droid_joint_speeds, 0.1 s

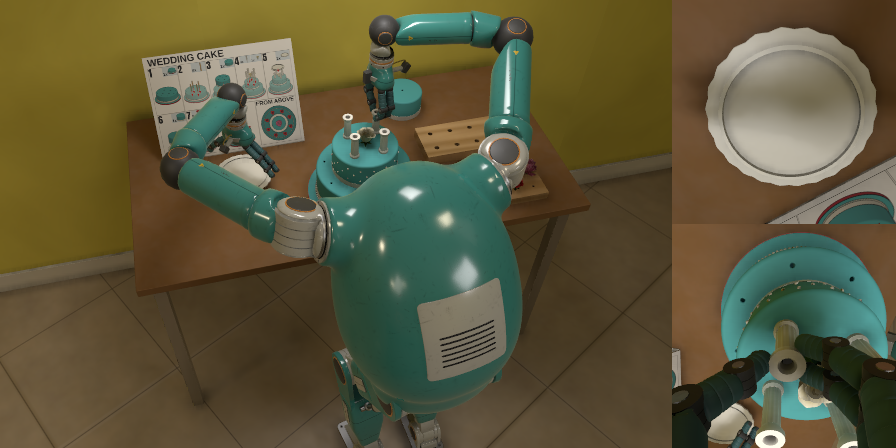R joints 132 65 -84 106 -67 87 63, 470 -111 964, -2 5 -100, -99 -11 2, 16, tips 0 -17 145, 12 16 147, -12 17 147. L joints 100 61 -71 81 -92 84 85, 596 235 786, 0 0 -100, 74 67 0, 126, tips 0 102 126, 12 -102 129, -12 -103 129. Torso joints 371. Base. Camera -763 486 2104, 61 -24 -76, -37 -93 0

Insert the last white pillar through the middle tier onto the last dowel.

[0.01, 0.01, 0.01, 0.00, 0.01, 0.01, -0.01, 0.98, 0.000, -0.035, 0.010, 0.000, 0.030, 0.010, 0.000, 0.035, 0.010, -0.08, -0.11, -0.03, -0.17, -0.07, -0.11, -0.08, 0.00, 0.000, 0.000, 0.000, 0.000, 0.000, 0.000, 0.000, 0.000, 0.000, 0.000, 0.000, 0.000, 0.00]
